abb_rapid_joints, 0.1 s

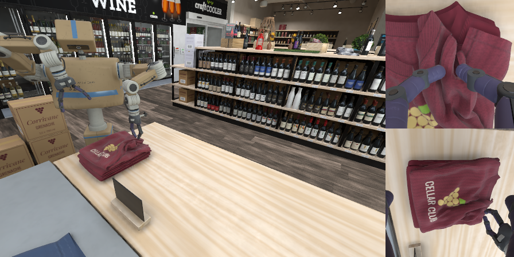R joints 125 5 -95 94 -70 40 64, 314 -15 1141, -13 20 -97, -55 80 24, 126, tips 0 -74 146, 0 74 147. L joints 103 37 -116 108 -69 3 14, 369 279 927, 0 0 -100, 83 56 0, 11, tips 0 15 145, 0 -13 145. Torso joints 550. Base. Camera 1406 293 1469, -85 29 -44, 30 95 3
T_ROB_R: MoveAbsJ [124.8,5.1,-95.2,94.5,-70.2,40.2,64.1], vmax, fine, tool0;
T_ROB_R: g_MoveTo 126.1;
T_ROB_R: Set_thumb [0.0,-74.2,145.9];
T_ROB_R: Set_index [0.0,74.1,146.8];
T_ROB_L: MoveAbsJ [102.9,37.3,-116.4,108.3,-69.4,3.3,13.5], vmax, fine, tool0;
T_ROB_L: g_MoveTo 11.4;
T_ROB_L: Set_thumb [0.0,15.3,144.9];
T_ROB_L: Set_index [0.0,-12.7,144.9];
Set_torso [550.5];
Set_base [0.0,0.0,0.0];

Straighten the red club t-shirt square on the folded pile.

T_ROB_R: Set_index [0.0,74.3,146.7];
T_ROB_L: MoveAbsJ [102.0,37.6,-116.4,108.4,-68.5,2.4,13.4], vmax, fine, tool0;
T_ROB_L: g_MoveTo 19.6;
T_ROB_L: Set_thumb [0.0,18.0,145.9];
T_ROB_L: Set_index [0.0,-17.6,146.7];
Set_base [0.0,-0.1,0.0];
